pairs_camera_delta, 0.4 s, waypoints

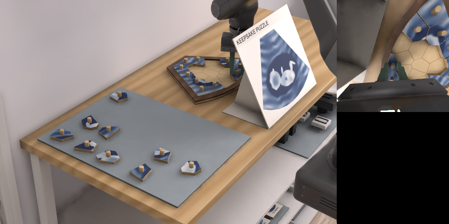R 220 -133 1790, -1 85 53, -99 -9 13, 23. Base. Camera 874, 1 -85 -53

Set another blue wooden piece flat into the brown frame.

position x=-8 y=-13 z=-16 rotation rx=+0.0 ry=+0.1 rz=+0.0 | base forward=+0 left=+0 turn_left=+0.0
